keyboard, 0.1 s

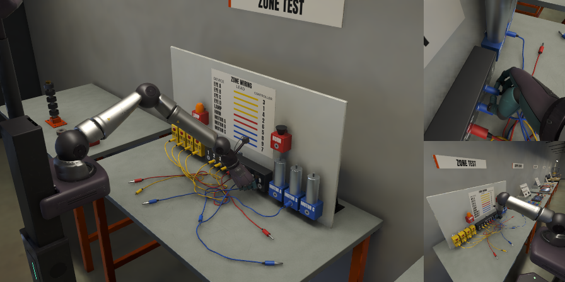R 134 1027 1629, 17 85 50, 60 31 -74, 8, tips 17 31 106, 18 62 107, 7 45 62, -10 43 56, -22 42 51. Base. Camera 1077, -1 45 89, 100 2 0

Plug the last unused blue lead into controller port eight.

> a12 r9 s2 q3 z2 thumb -1 -2 0 index -1 2 0 middle 0 -2 3 ring 0 -1 2 little 0 -1 1
